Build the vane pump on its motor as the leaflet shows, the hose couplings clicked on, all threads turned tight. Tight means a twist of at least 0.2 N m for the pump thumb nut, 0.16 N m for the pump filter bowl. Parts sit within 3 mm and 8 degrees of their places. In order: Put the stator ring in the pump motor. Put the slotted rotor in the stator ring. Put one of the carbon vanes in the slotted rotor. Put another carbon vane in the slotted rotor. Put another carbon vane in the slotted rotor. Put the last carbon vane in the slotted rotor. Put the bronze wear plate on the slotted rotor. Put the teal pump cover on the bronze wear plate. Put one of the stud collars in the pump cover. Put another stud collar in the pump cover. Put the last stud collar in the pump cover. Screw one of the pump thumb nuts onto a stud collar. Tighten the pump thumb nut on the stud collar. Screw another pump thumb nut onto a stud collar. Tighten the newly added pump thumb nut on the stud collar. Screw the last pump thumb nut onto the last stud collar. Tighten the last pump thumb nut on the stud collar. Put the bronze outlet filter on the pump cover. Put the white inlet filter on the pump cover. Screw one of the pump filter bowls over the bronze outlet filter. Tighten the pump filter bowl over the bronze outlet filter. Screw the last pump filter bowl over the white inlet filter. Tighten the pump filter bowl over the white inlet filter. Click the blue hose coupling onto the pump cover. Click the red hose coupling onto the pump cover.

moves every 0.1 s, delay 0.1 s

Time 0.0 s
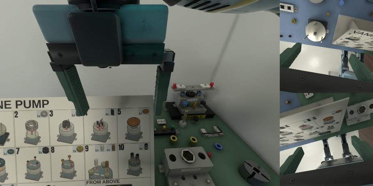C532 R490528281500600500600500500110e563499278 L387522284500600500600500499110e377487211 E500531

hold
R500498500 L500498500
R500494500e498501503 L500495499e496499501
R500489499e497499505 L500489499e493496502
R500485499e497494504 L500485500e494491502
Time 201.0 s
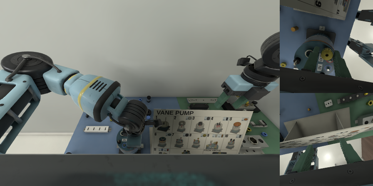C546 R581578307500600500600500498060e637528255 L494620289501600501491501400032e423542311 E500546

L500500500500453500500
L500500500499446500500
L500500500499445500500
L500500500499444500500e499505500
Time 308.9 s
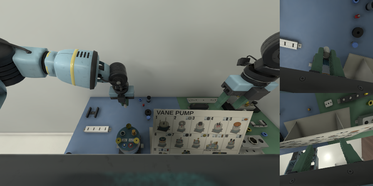C546 R581578307500600500600500498060e638528255 L478609330500599511600500499014e408528305 E500546

L500480453e492481492
L500484452e494485493
L500488452e497487494
L499502454e501494498
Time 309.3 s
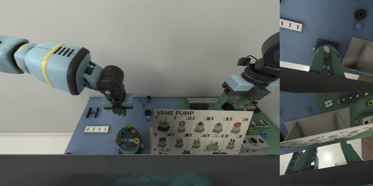C546 R581578307500600500600500498060e638528255 L478602309500599511600500499014e405520302 E500546

L499515461e506504503
L500526477
L500531492499500500500
L500520499
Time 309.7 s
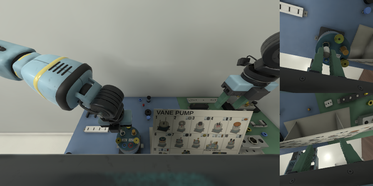C546 R581578307500600500600500498060e637528255 L477610298500599510600500499014e406523303 E500546

hold
hold
hold
hold
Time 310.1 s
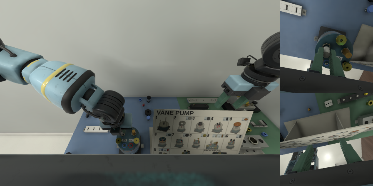C546 R581578307500600500600500498060e637528255 L477613298501599510600500499014e407526305 E500546

L501501501
L501502501500500501500
L501503500
L500505500
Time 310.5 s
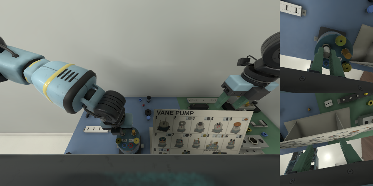C546 R581578307500600500600500498060e637528255 L478614298500599510600500499014e408527305 E500546

L500506500
L500506500
L500506500
L500505500
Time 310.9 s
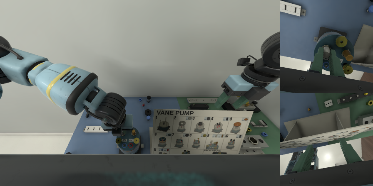C546 R581578307500600500600500498060e638528255 L478617298500599510600501499014e409528306 E500546

hold
L500500500
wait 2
L500500500500500500510
L500500500500500500508
hold
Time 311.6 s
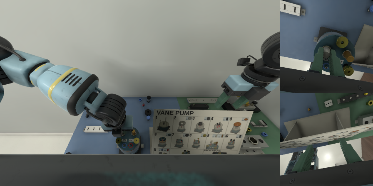C546 R581578307500600500600500498060e637528255 L477617298500599510600500499024e409529306 E500546

hold
L500491500
L499477500
L489471501499500500500
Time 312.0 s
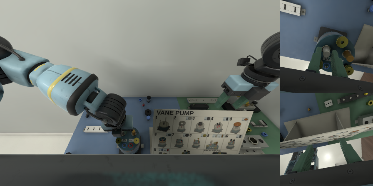C546 R581578307500600500600500498060e637528255 L477614298500599510600500499022e408526305 E500546

L472475504498500500500e465483480
L458486505498500500523e454491474
L451499502498500500500e450503471
L450509499e451511469
